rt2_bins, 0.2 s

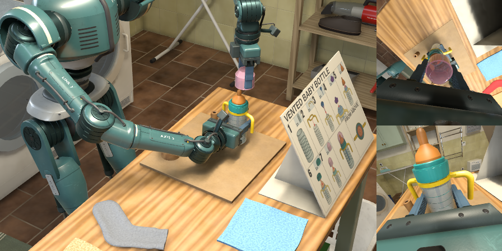R 529 129 959, 1 100 -7, 100 -1 0, 56. L 545 123 1108, 0 0 -100, 70 -71 0, 55. Base. Camera 1260 -1218 1951, -47 69 -55, 83 56 0

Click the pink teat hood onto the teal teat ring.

0 128 128 128 128 128 128 147 120 127 115 128 128 128 149 128 128 128
